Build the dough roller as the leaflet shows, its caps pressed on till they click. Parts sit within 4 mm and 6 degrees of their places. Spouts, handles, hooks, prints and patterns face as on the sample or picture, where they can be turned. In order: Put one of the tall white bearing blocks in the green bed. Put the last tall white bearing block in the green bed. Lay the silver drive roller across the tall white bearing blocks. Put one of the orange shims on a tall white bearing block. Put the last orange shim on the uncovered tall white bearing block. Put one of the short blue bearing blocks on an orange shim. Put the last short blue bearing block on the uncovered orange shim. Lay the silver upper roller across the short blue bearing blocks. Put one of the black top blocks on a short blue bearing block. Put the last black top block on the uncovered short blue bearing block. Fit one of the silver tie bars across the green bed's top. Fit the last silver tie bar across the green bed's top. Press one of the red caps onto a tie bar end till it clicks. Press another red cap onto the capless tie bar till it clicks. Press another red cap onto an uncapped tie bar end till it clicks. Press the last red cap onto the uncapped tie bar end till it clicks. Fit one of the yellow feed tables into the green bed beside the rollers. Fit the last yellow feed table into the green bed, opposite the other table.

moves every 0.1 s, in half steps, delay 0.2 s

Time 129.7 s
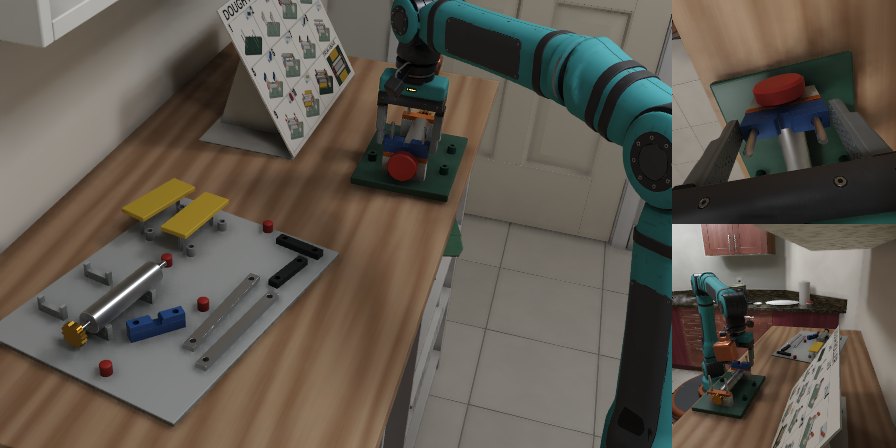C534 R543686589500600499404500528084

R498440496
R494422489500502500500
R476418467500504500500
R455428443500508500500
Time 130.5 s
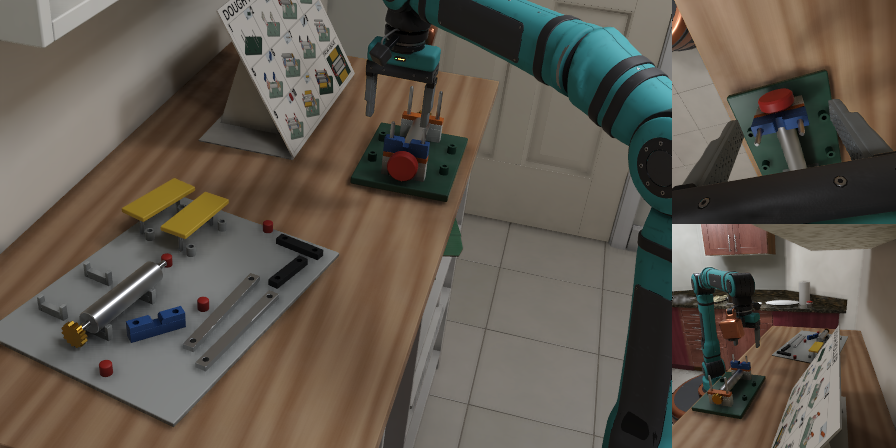C534 R533669577500600500406500535082

R411506389500524500467
R411510389500524500500
R411512389499524501500
R413516391499524501500
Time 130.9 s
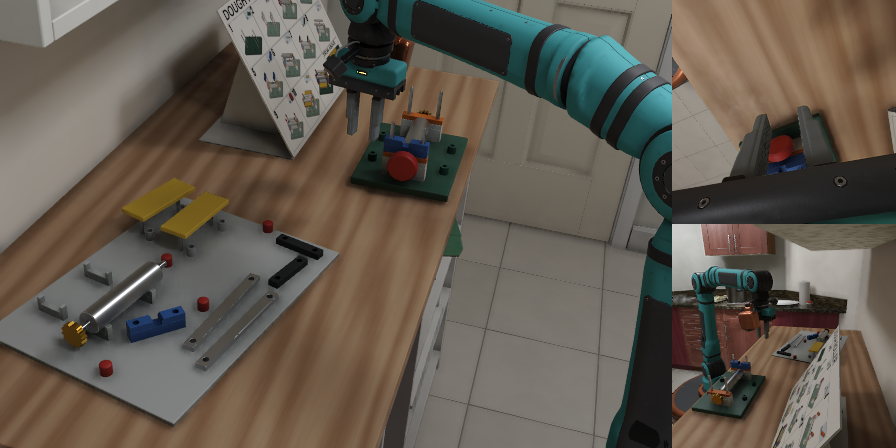C534 R519669561500600500412500547027

R413520391499524501500
R413522391500524500500
R413524391499524501500
R414526392499524501500
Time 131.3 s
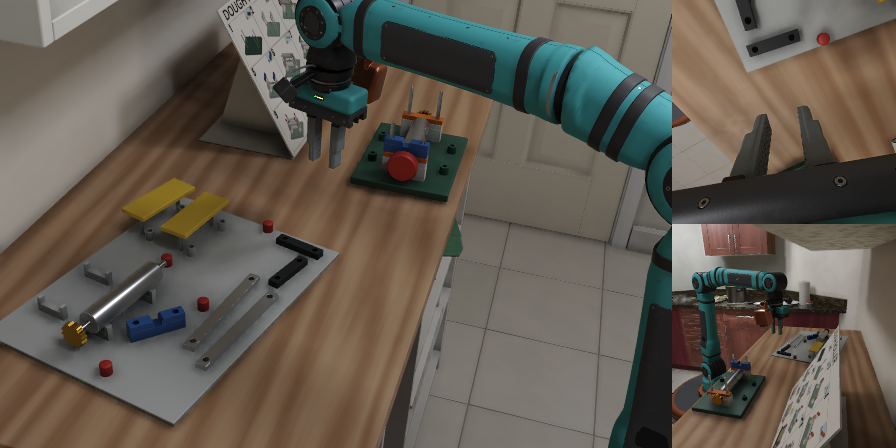C534 R502672540500600500420500561027

R416528393499524501500
R416530393500524500500
R413534394499524501500
R413536394499524501500
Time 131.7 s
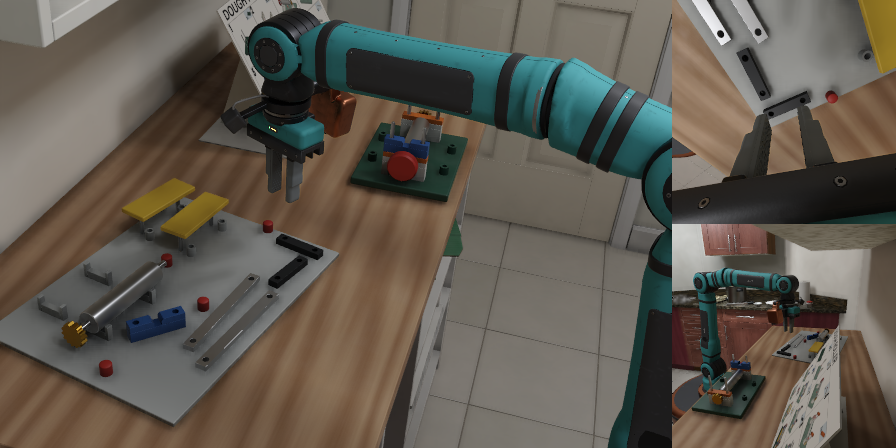C534 R487677522500600500430500571027

R414536395499524501500
R416536396499524501500
R416540396499524501500
R417542398499522501500
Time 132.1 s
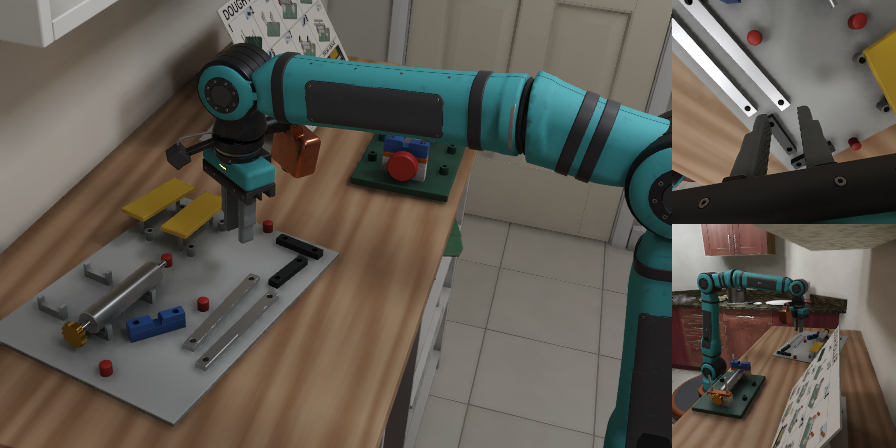C534 R472683504500600501441500581027

R423544403500518500500
R429544414500512500500
R447538436499508501500
R467530459
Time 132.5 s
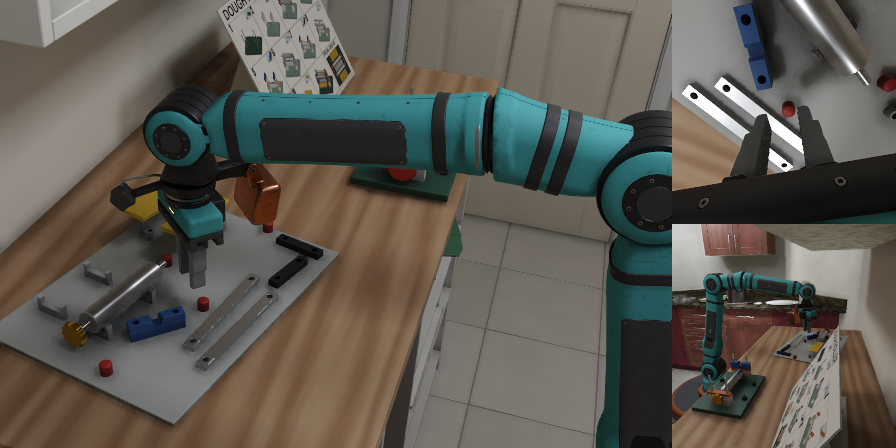C534 R458691487500600501451499587027

R486516482
hold
hold
hold
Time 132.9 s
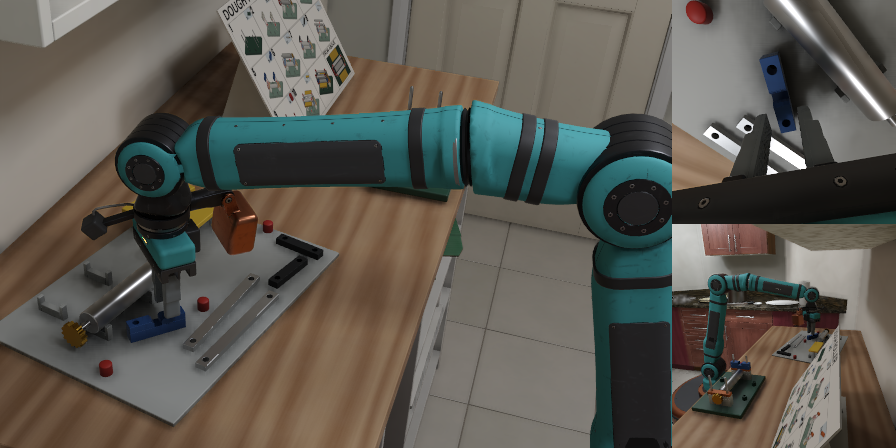C534 R454695482500600500452500588027

hold
R503498500
R504498501
hold
R503498503
R503498503
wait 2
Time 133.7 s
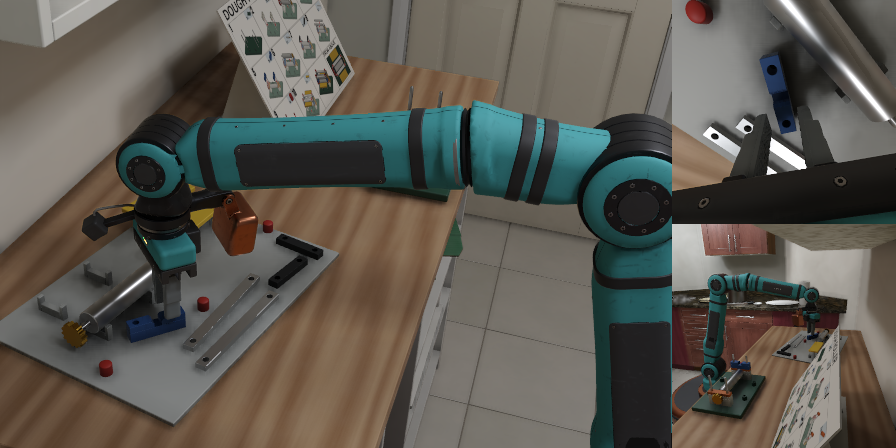C534 R454695482500600500452500588027

hold
R503506500
R503516500
R503522500
R501520501
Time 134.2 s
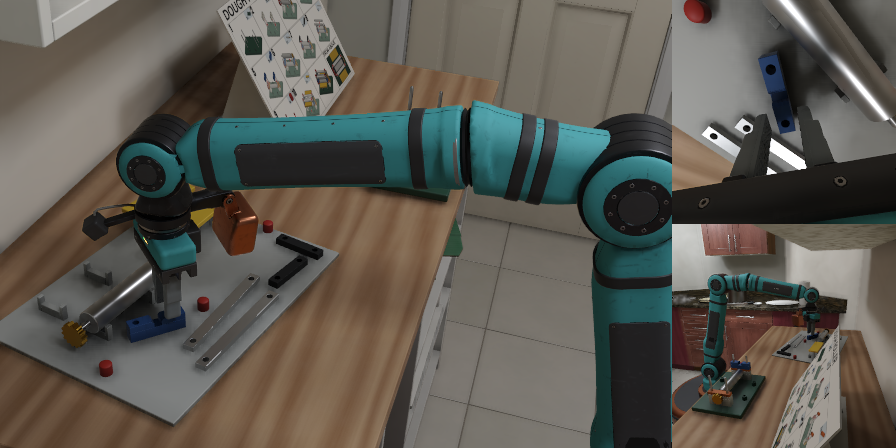C534 R454696482500600500452500588027

R503516500
R503512500
R503508500
R501504501500498500473
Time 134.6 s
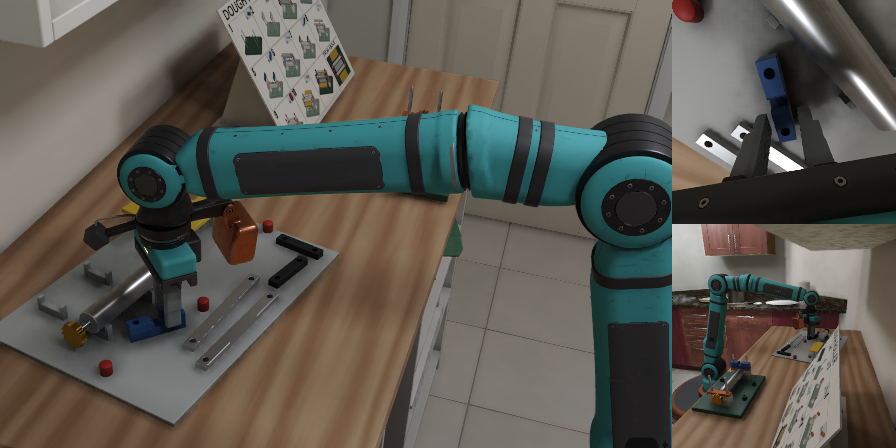C534 R454700482500600500452500588027

R501500501
hold
R503496500
hold
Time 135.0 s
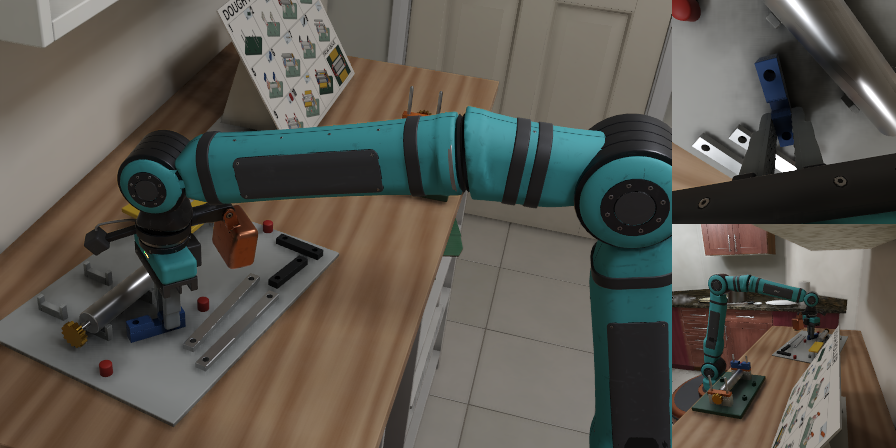C534 R454701482500600500452500588016

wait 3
R503488503
R506476505
R519460523500502500500
R533450544500504500500
R553444570500508500500
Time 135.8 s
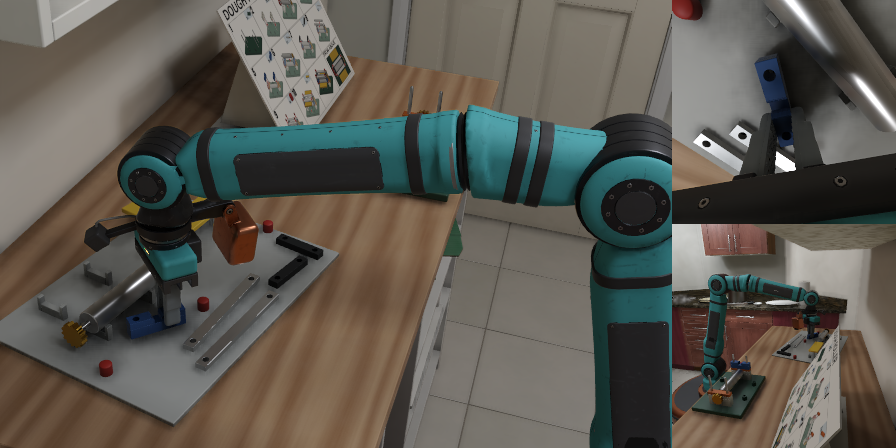C534 R454699482500600500452500588016

R565444589500510500500
R575448598500514500500
R577454603500516500500
R578460604501518499500
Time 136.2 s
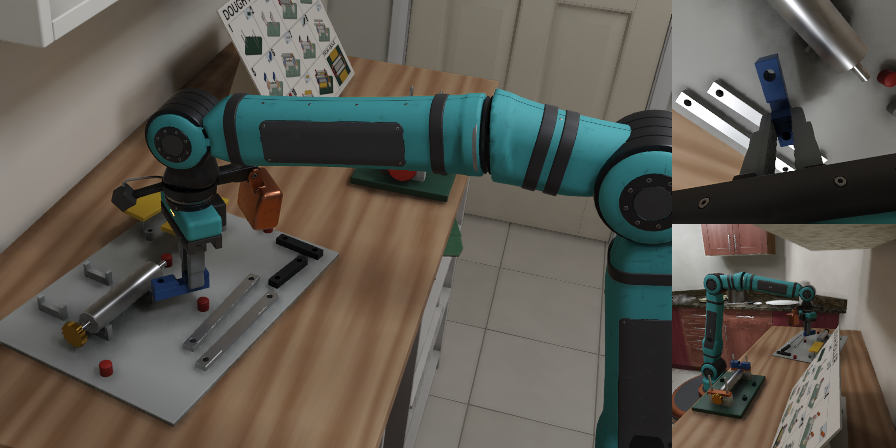C534 R465689496500600500457500590016

R577462605501520499500
R579466607501520499500
R579466607501520501500
R579468607501518501500
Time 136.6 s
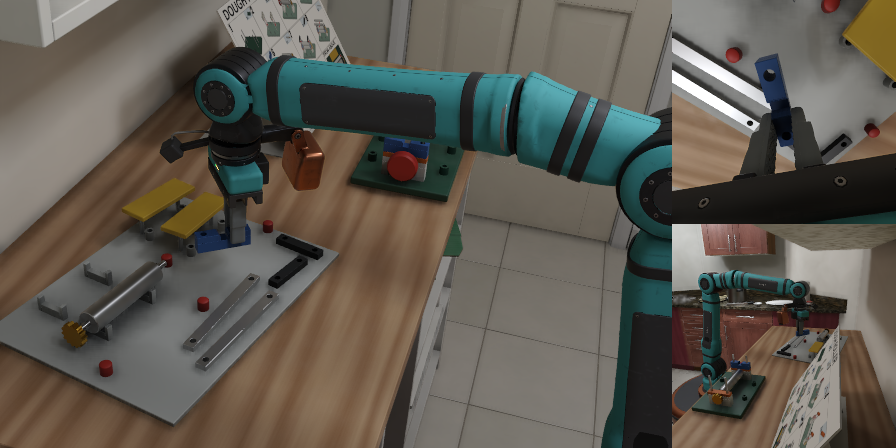C534 R478683514500600500467500594016

R579468607503518500500
R579470607501518499500
R579472607501520499500
R579474607501520499500
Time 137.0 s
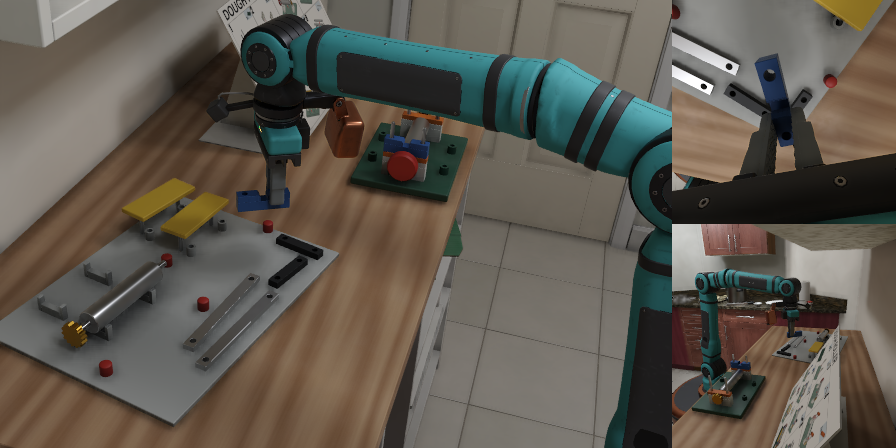C534 R491678533500600500478500597016

R579474607501520499500
R580476608501518499500
R580476608500518500500
R580478608500518500500
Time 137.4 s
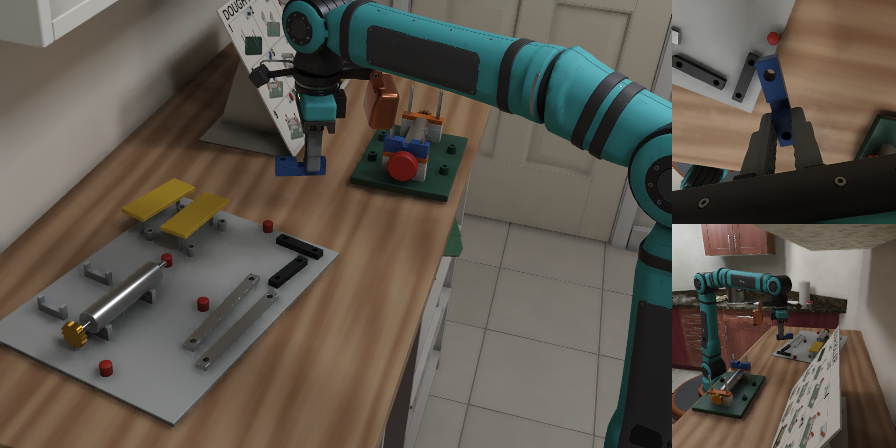C534 R505673551500600500489500599016

R579480607501520499500
R579480607501520499500
R579480607501520499500
R579482607503518500500
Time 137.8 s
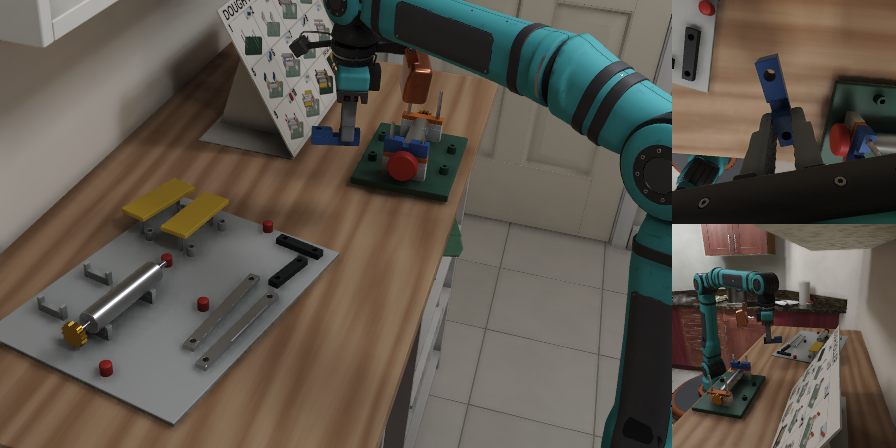C534 R517670568500600499499501600016

R579484607501518499500
R579484607501518499500
R579486607501520499500
R580488608501520499500
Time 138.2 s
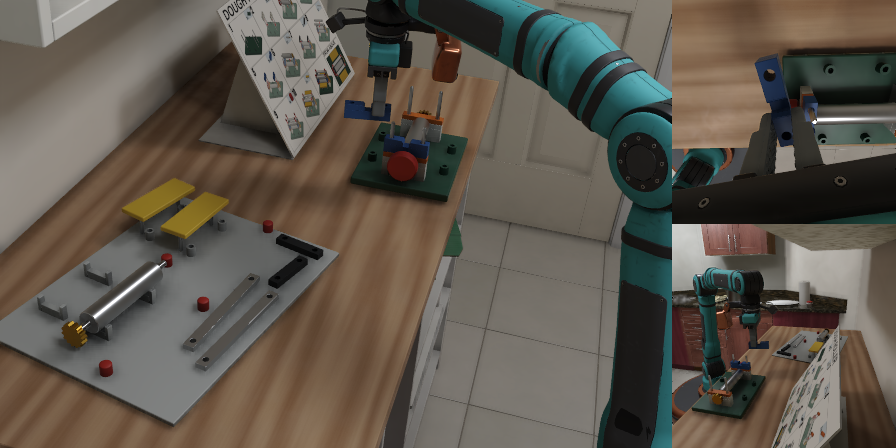C534 R530668586500600500510500600016

R580490605503518500500
R579494607501518501500
R577498605500516500500
R573506599500512500500
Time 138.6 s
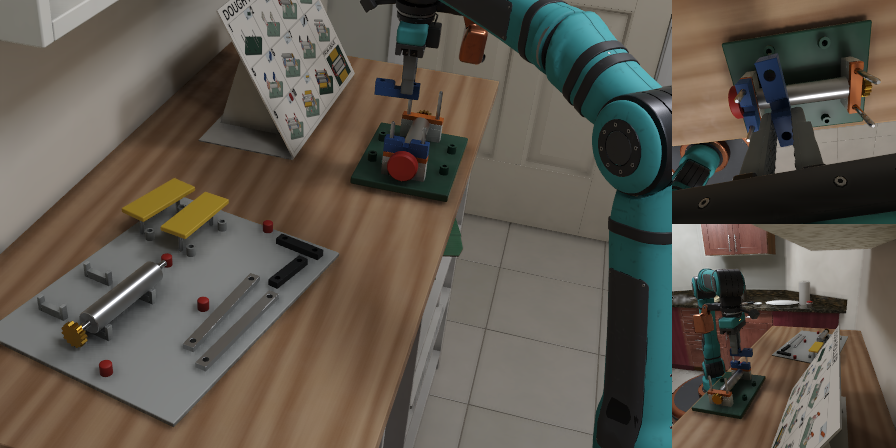C534 R546666608500600500522500597016

R566512588501508499500
R548518560
R530518535
R512514514
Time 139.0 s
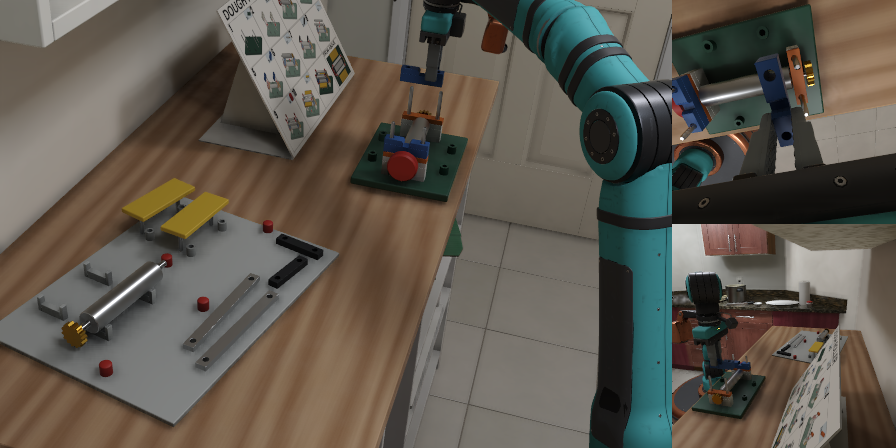C534 R557668624500600500528500596016

R504506504
hold
hold
hold
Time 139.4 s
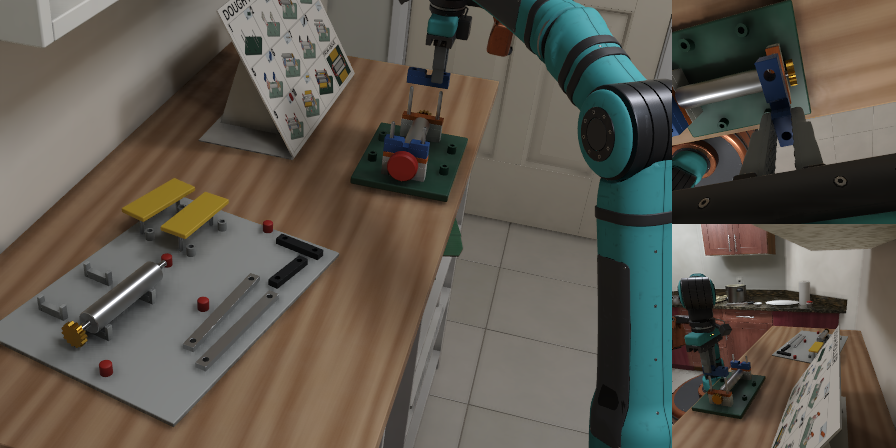C534 R559670626500600500528500596016

hold
R500496494
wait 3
R500496497
hold
hold
R501502496
R501506496
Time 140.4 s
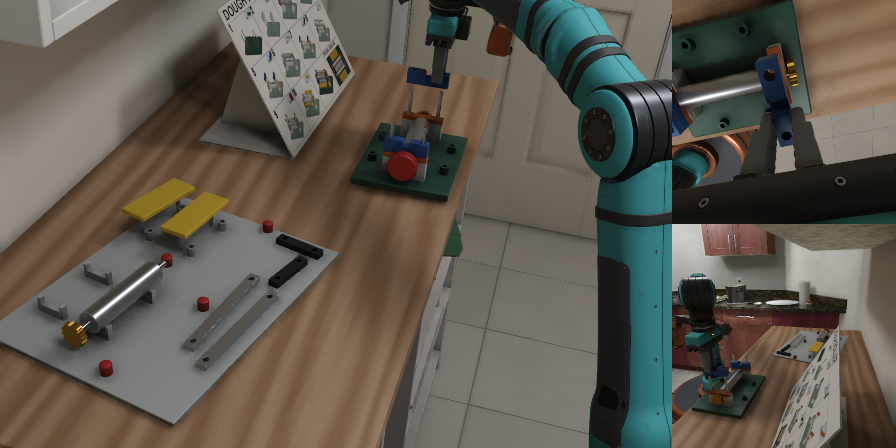C534 R559670625500600500528500596016

R501512496
R501516499
R501526499
R501536499
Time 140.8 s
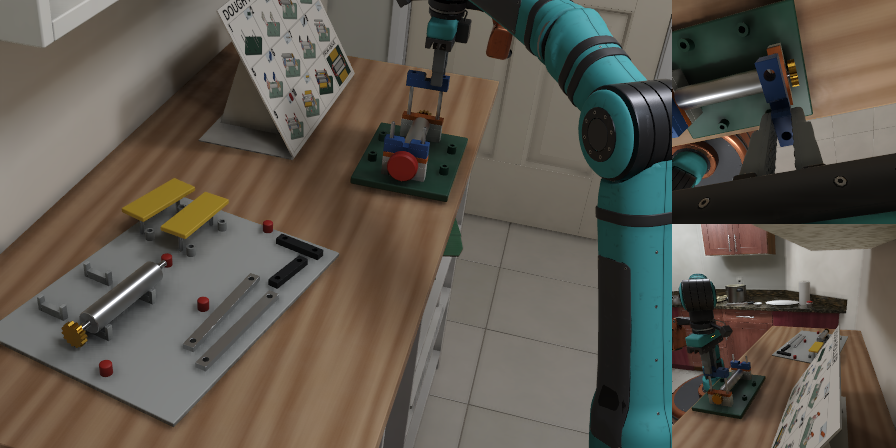C534 R559672625500600500528500596016

R501548496500502500500
R500554497
R500548497
R500536497
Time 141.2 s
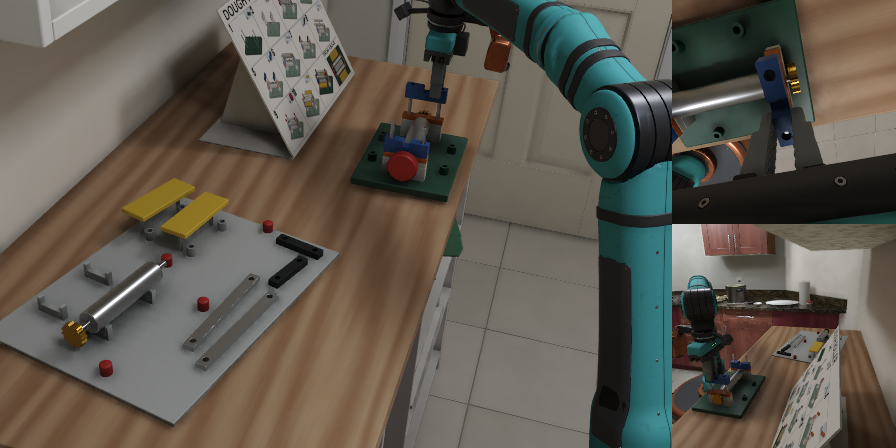C534 R559679625500600500529500596016

R500522497
R501512499500500500510
R501504499500500500506
hold
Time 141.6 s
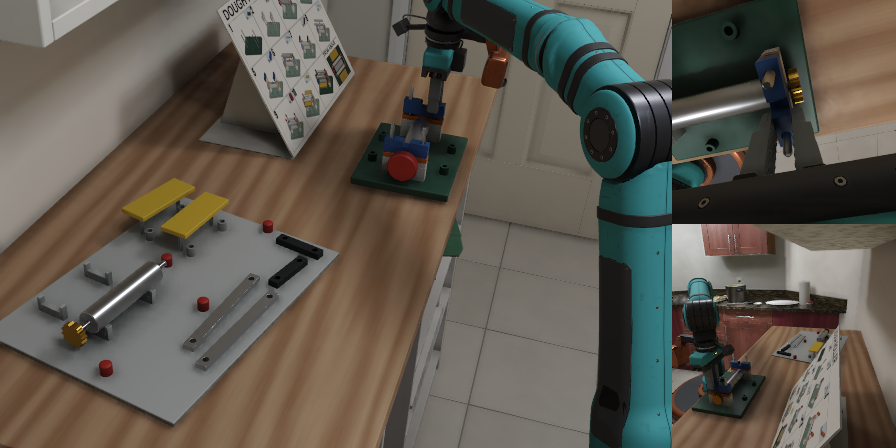C534 R558686625500600500529500596016

hold
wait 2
R501484496500500500522
R501468496
R501442496
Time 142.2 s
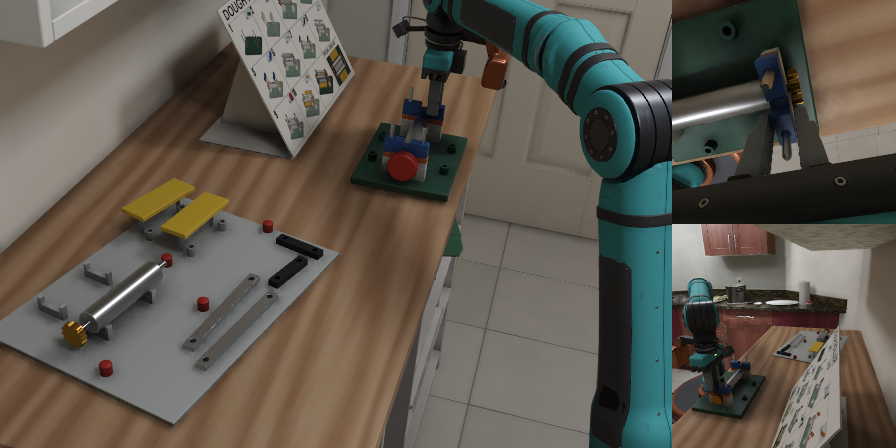C534 R559686625500600500529500596026

R498424496
R486424482500498500500
R470434462500496500500
R445452433500490500500
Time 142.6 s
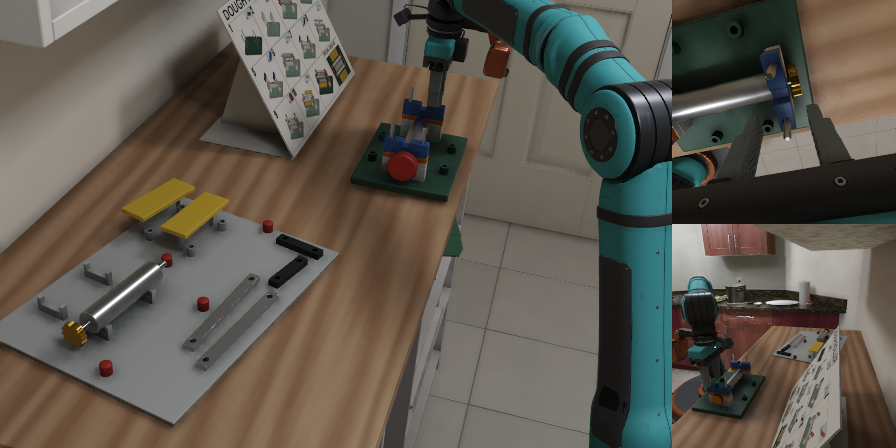C534 R558677625500600500529500596044

R427464411500486500500
R413476396500478500500
R410484394501472501500
R409490392500468500500
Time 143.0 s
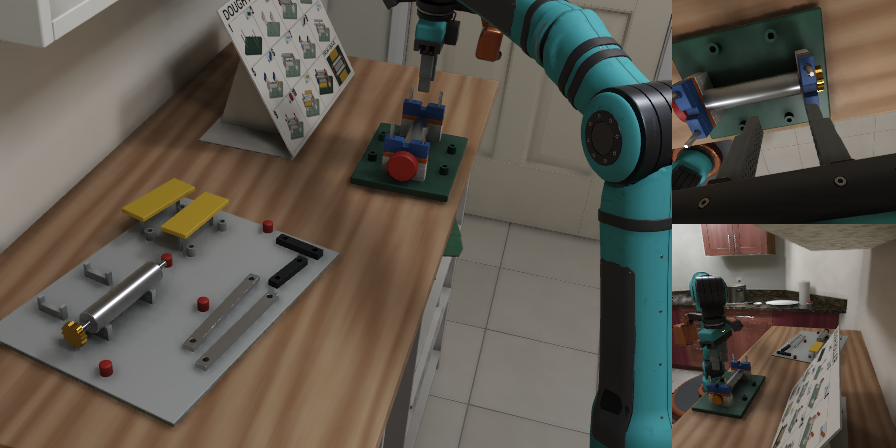C534 R551670616500600500525500597044

R409494392499468501500
R409496392499468501500
R409498392499468501500
R409500392500468500500
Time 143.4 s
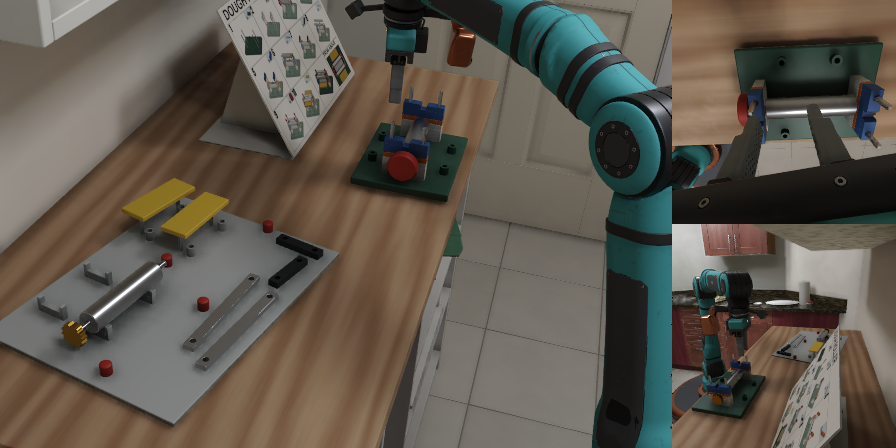C534 R533668596500600500505500600044

R407502391500468500500
R407504391499468501500
R410504391499466501500
R410506391499466501500
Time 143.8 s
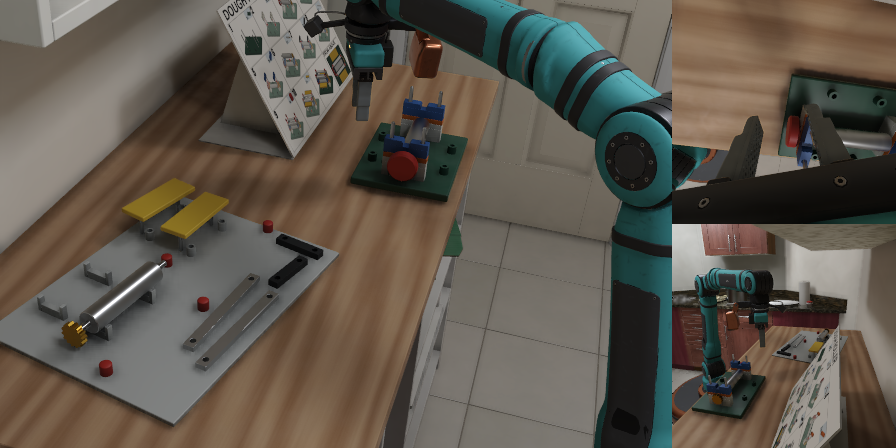C534 R519668580501600501489500599044

R409508392500466500500
R409508392499468501500
R409510392499468501500
R409510392499468501500
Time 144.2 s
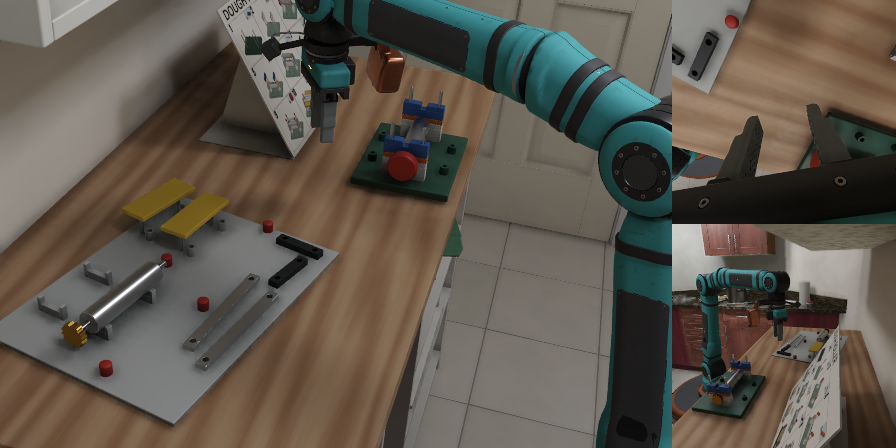C534 R501670560501600501466500594044

R409512392500468500500
R407514394500468500500
R410514394499468501500
R410516394499468501500
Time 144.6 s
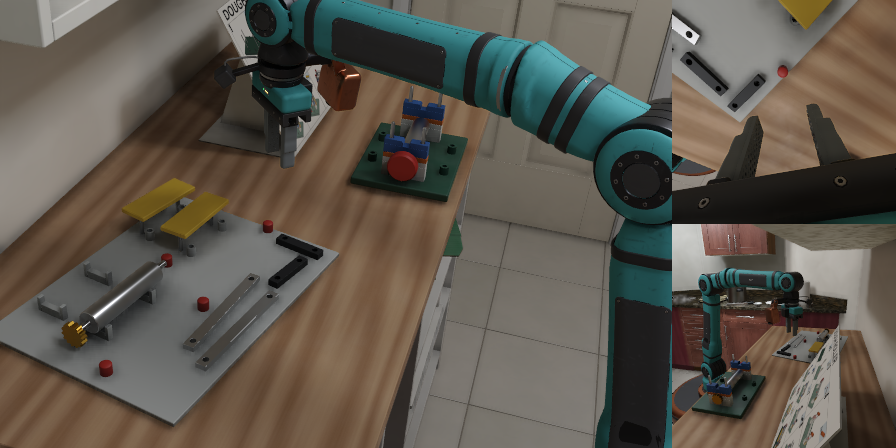C534 R485672542501600501449500586044

R410516394499468501500
R410518394499468501500
R409520395499466501500
R410522397499466501500
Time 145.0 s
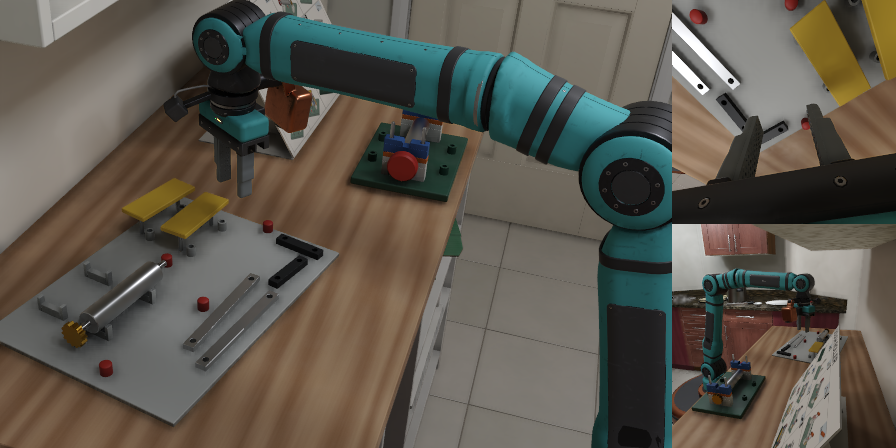C534 R471675526501600501435500576044

R410524397499468501500
R412528398499470501500
R413532399499472501500
R419536405499478501500
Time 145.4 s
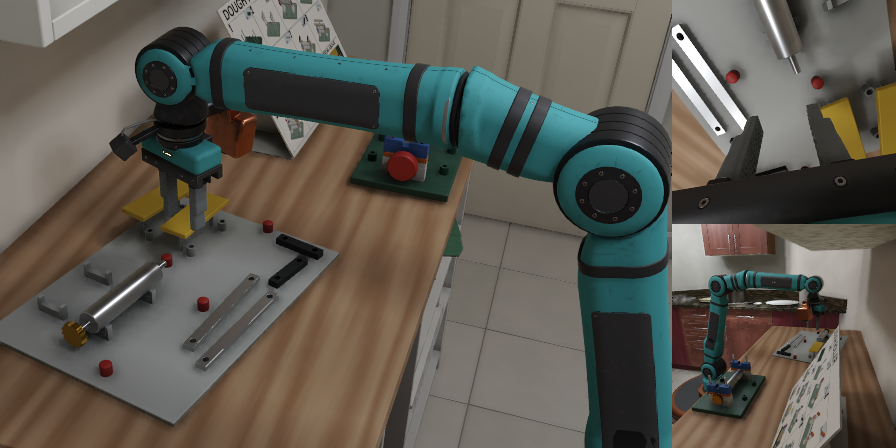C534 R455679508500600500421500562044

R428538416499484501500
R450538439
R469532463
R489518485
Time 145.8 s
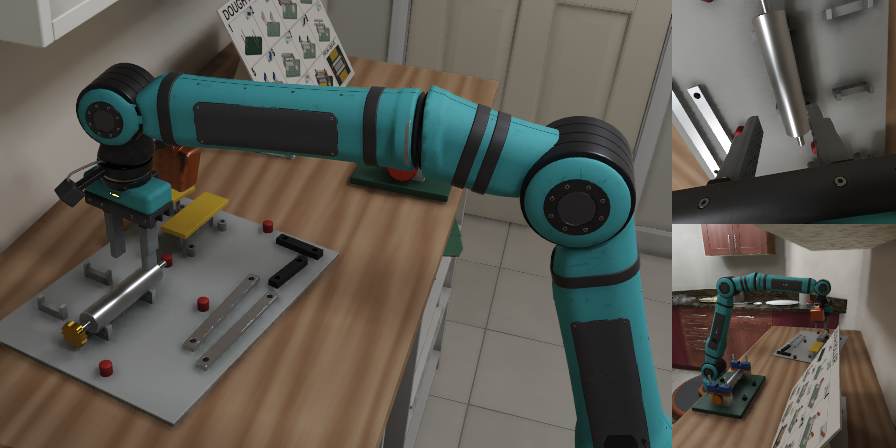C534 R439686490500600500413500549044

hold
hold
R503498500
hold
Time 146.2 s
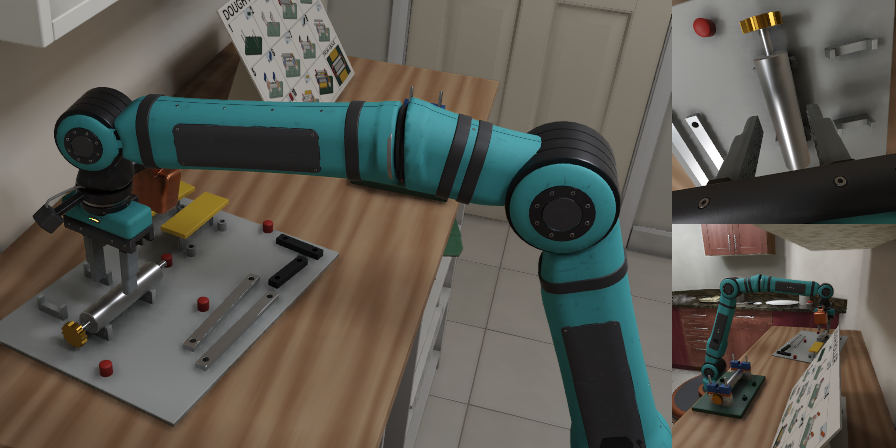C534 R436690486500600500413500549044

hold
hold
R503498503
R504498504
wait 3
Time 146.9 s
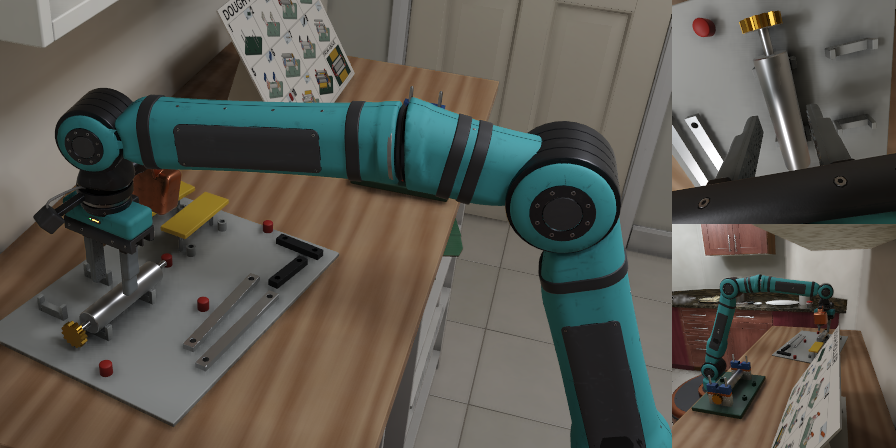C534 R436690487500600500413500549044

R503506500
R503518500
R503528500
R501532501
R501526501
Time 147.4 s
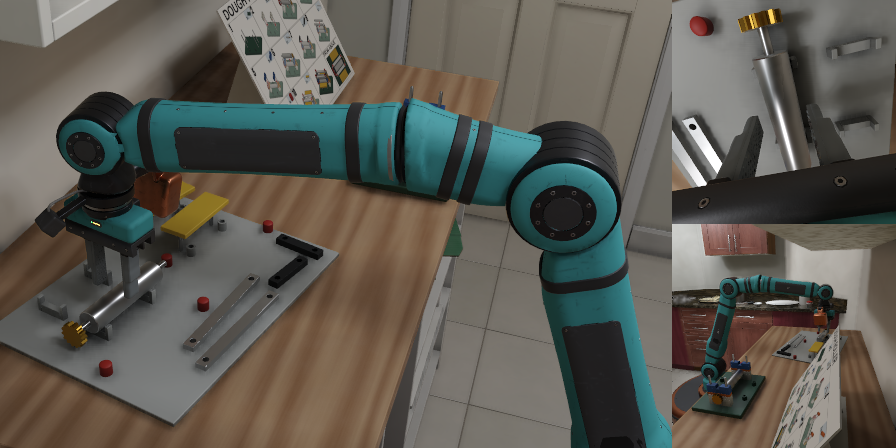C534 R436692486500600500413500549044

R501522501
R504514501
R504508501
R503504500
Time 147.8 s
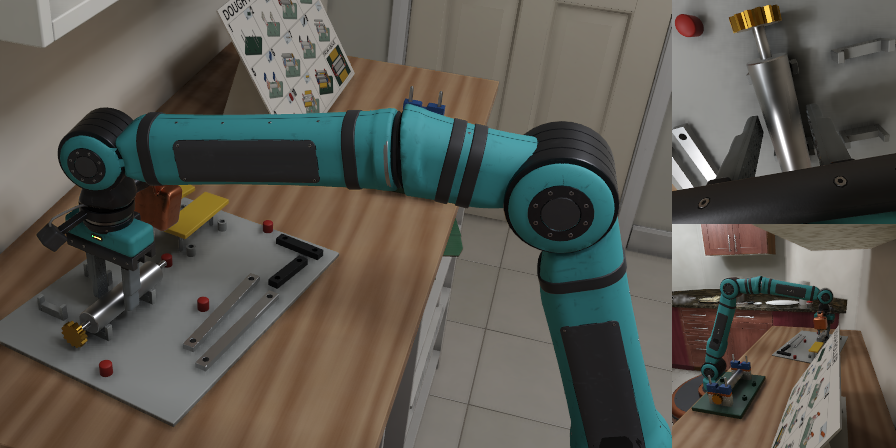C534 R436697487500600500413500549044

R503504500501500501460
R501500501500500500460
R501498501500500500467
hold
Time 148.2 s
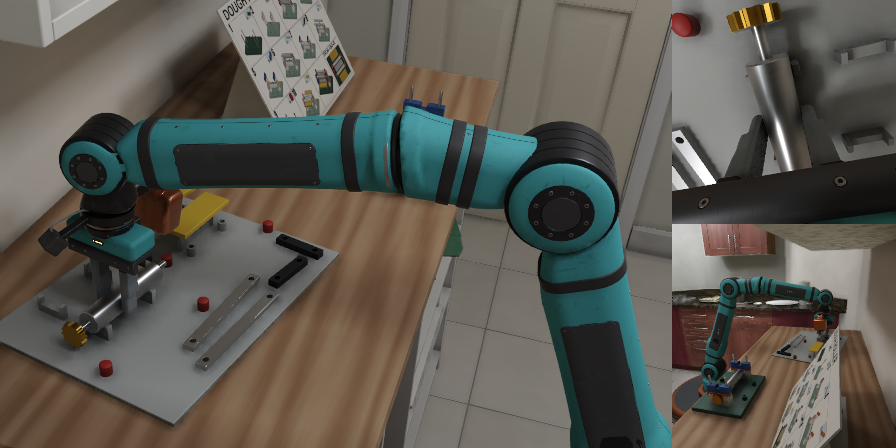C534 R436698487500600500413500549033

hold
R503488500
R504474501
R510448509501496501500
R522420520501492501500
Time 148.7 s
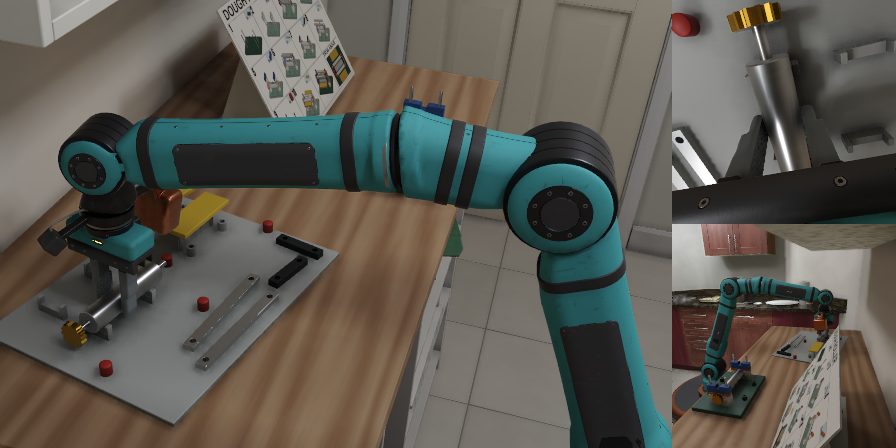C534 R436698487500600500413500549033

R539404541500480500500
R554406557500470500500
R560420565500460500500
R560438562500454500500
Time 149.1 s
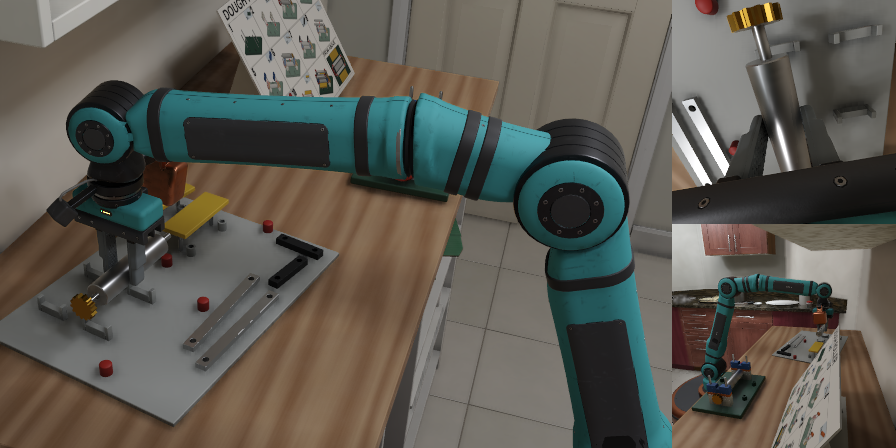C534 R440687491500600500409500542033

R555452558500452500500
R552458556500452500500
R552460556501454501500
R554462557503454500500
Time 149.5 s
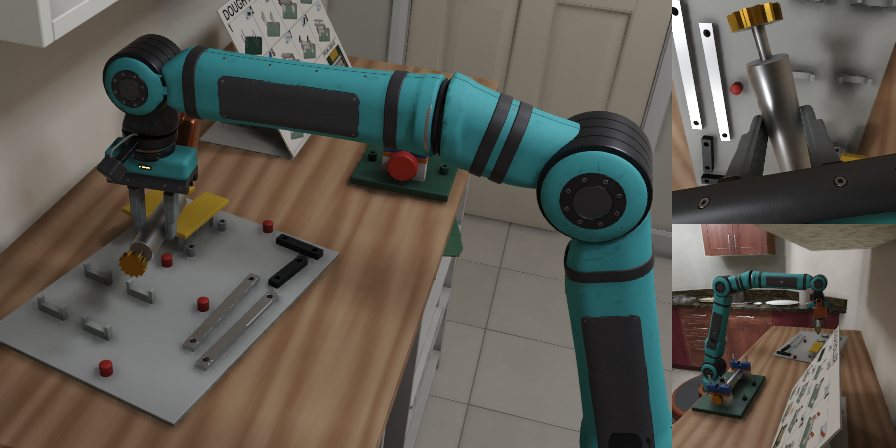C534 R450676502500600500401500513033

R555462556503454500500
R555464556501454499500
R554466557500452500500
R555468558500452500500
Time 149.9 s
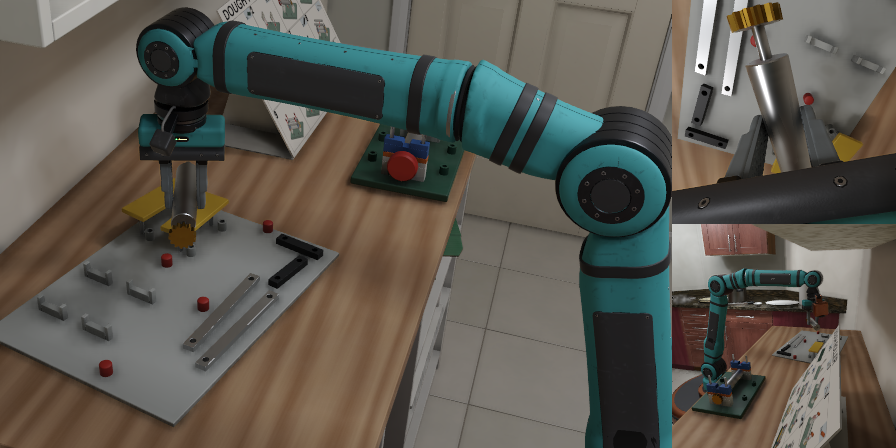C534 R458671511500600500401500488033

R555468558500452500500
R555470558501454501500
R554472557501454501500
R555472558500454500500
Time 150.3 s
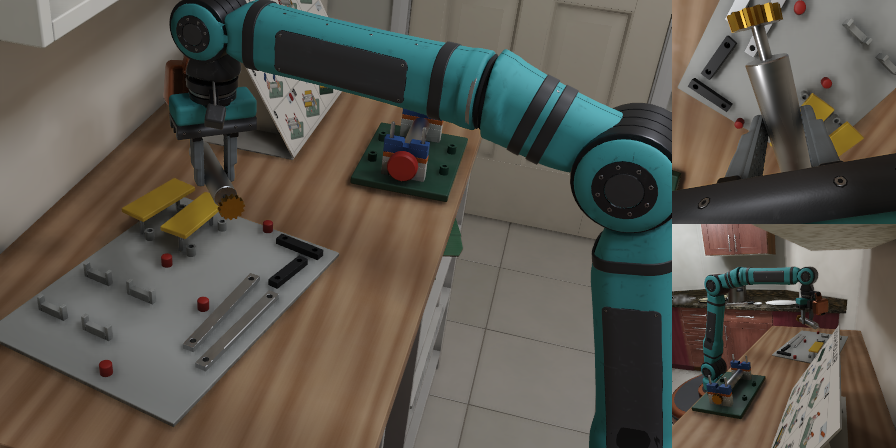C534 R468667521500600500408500460033

R555472558500452500500
R555474558500452500500
R555474558501452501500
R556476557503454500500
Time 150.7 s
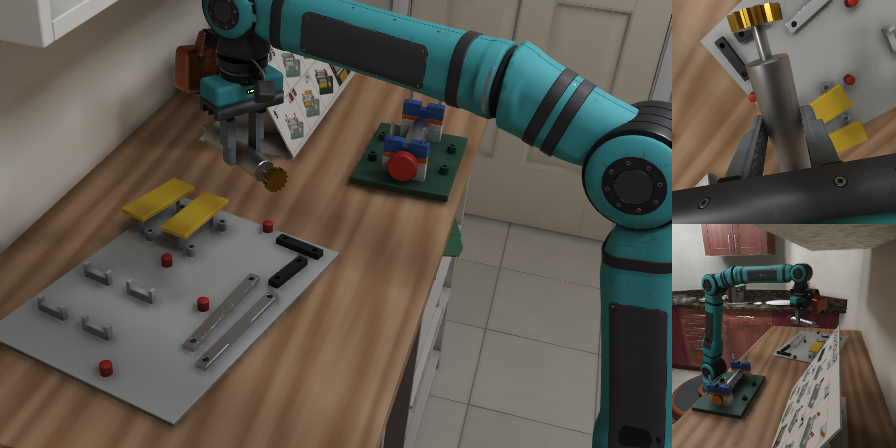C534 R478663532500600500426500433033

R555476558501454499500
R555478558501454499500
R555478558500452500500
R555478558500452500500
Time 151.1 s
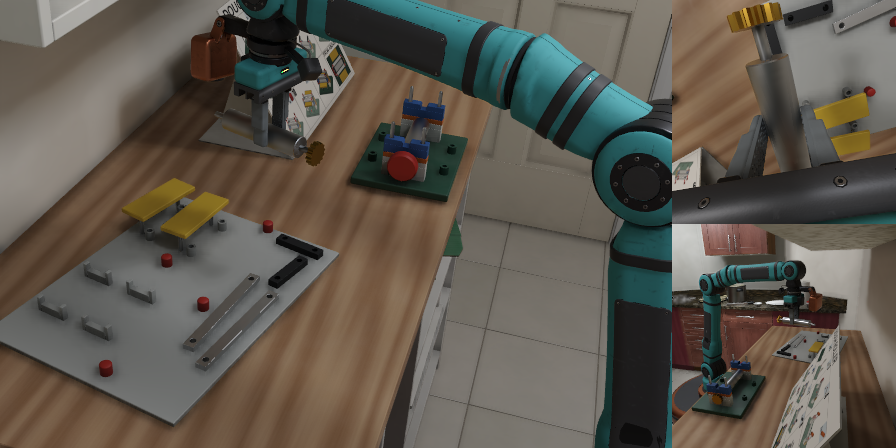C534 R487659543500600500447500415033

R558480558500452500500
R557482560500454500500
R555484558501454501500
R555482558501454501500
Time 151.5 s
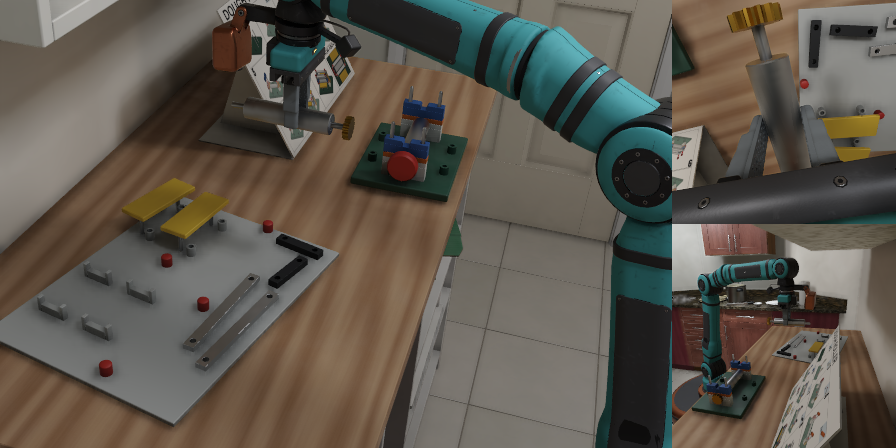C534 R497657553500600500474500403033

R555484558501452499500
R555484558501452499500
R555486558500452500500
R556486557500454500500
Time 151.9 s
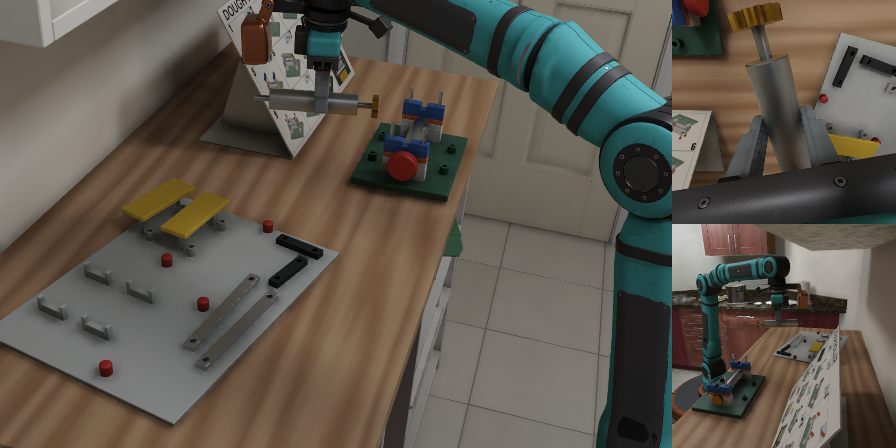C534 R505655562500600500499500400033

R556488557500454500500
R555490558501454499500
R557492560500452500500
R555494558500452500500
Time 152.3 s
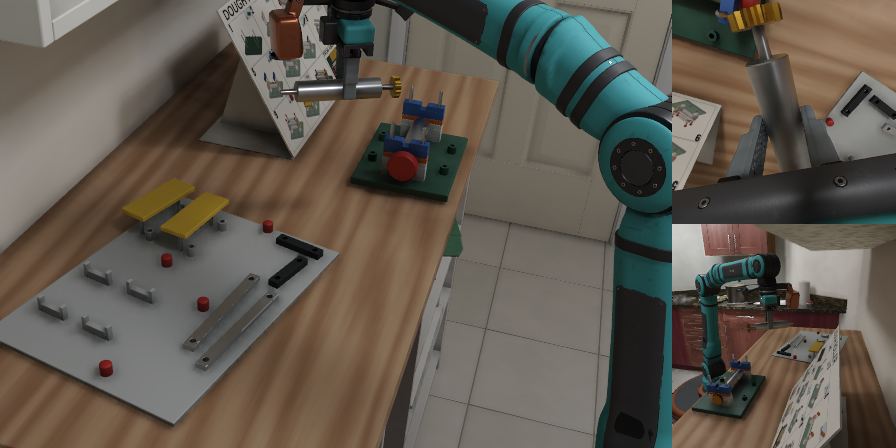C534 R516654574500600500531500405033

R556494557500452500500
R556496557503454500500
R556498557503454500500
R555500558501454499500
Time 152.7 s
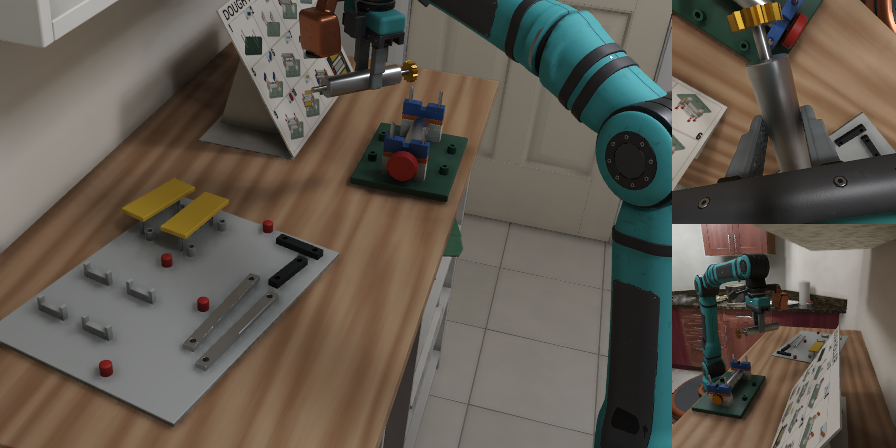C534 R525654585500600500557500418033

R555504558500452500500
R554508557500452500500
R555512556500452500500
R555516556501454499500
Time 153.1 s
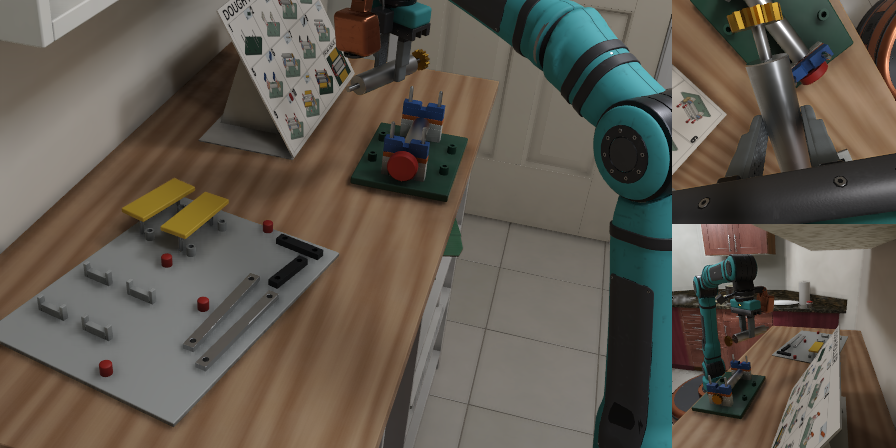C534 R535656595499600500578501437033

R558532561501454499500
R560550562501456499500
R552572553500466500500
R537582537500478500500
